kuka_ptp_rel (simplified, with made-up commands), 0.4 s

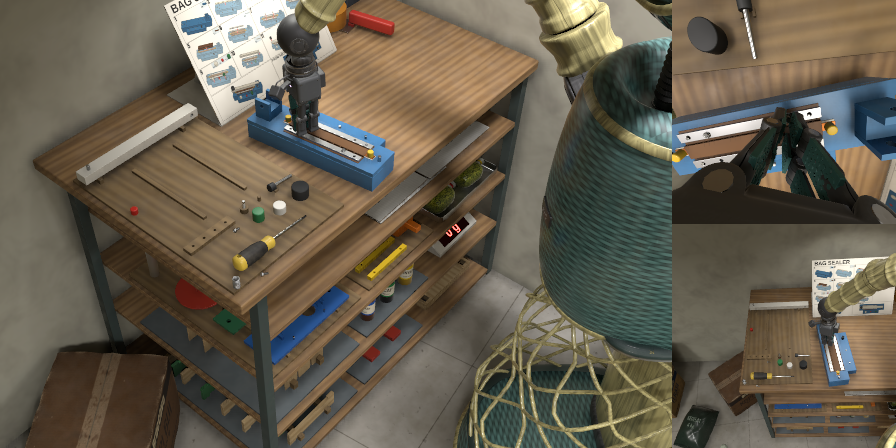R joints 147 18 -7 114 -23 -35 158, 644 -397 85, -4 -2 -100, 44 -90 0, 7. Torso joints 579. Base. Camera 601 1130 1276, -1 -71 -70, -100 1 0

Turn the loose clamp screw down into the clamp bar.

PTP_REL {A1 -0.02, A2 0.03, A3 -0.01, A4 0.06, A5 0.03, A6 0.07, A7 0.05}
GRIP(17.7)
